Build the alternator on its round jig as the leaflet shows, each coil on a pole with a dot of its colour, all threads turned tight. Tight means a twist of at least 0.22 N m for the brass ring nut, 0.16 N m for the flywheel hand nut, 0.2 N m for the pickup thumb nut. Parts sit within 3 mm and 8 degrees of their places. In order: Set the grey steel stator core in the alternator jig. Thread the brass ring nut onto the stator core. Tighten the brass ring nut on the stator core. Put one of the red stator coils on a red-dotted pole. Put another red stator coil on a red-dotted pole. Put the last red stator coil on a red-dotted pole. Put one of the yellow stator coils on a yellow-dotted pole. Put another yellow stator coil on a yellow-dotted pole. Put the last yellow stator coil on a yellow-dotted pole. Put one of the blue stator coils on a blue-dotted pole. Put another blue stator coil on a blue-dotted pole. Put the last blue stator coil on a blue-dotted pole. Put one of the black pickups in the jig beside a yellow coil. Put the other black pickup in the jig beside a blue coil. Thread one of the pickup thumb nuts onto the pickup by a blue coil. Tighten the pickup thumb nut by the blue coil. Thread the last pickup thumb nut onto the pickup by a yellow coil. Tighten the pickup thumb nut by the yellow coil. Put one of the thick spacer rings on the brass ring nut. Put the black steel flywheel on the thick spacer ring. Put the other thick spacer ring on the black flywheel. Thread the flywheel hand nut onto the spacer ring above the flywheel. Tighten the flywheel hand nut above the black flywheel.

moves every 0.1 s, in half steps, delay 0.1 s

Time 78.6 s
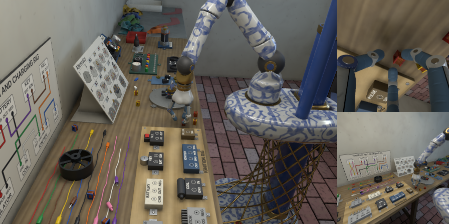C531 R526673530500600499600500500033t500475647i522512647m479512647e565544562

hold
hold
hold
Rt500507501i494497500m506497500
hold
Rt500507501i494497500m506496500
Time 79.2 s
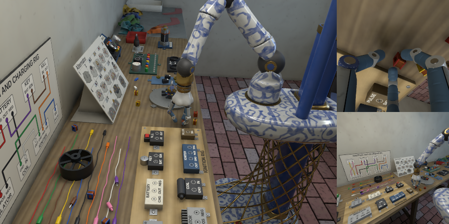C531 R526674530499600499600501499028t500478647i520511647m481511647e564545561

Rt500510499i495497500m504497500
Rt500511498i495497499m504497499
Rt500511497i492496498m507497498
Ri491496497m509497497
Ri490497497m511498497
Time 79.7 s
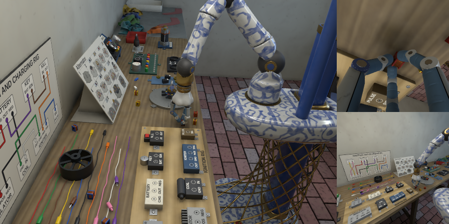C531 R526674530499600499600501499011t500493645i515507648m484507647e564545561

Ri489498496m512499496
Rt500502500i487499495m514500495
hold
hold
R500474502
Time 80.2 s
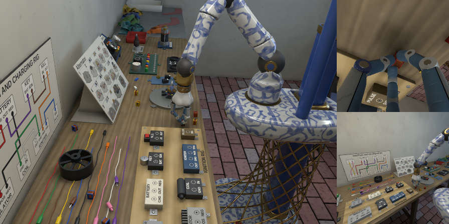C531 R526674530499600499600501499009t500496645i515507648m485508648e564545561

R499448508
R495426522500508500500
R490418537500516498500
R486414559500524498500
R479420578500528498500
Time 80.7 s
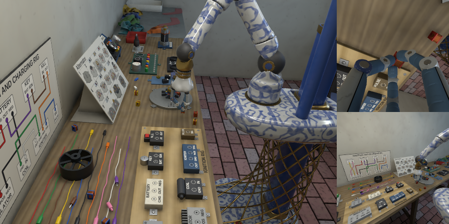C531 R525657536499600499600500492009t500496645i515507648m485508648e574538565

R474438594498532498500
R471456606498536498500
R468472614500538498500
R468482616502540498500
R468486614500540500500
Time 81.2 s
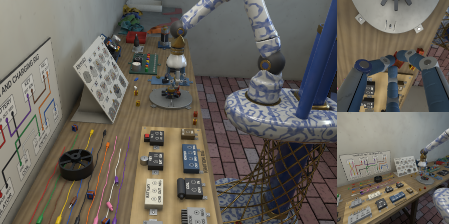C531 R518644564500600498592499461009t500496645i515507648m485508648e584535572

R468486614500540500500
R468486616502540498500
R468492616502538498500
R469508612500536500500
R471528606500536500500
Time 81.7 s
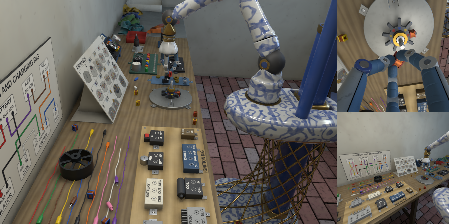C531 R510641595501600497572497430009t500496645i515507648m485508648e581541583

R479562574502532500500
R488592537502528500500
R497596510502522500500
R502586496502516500500
R505566490
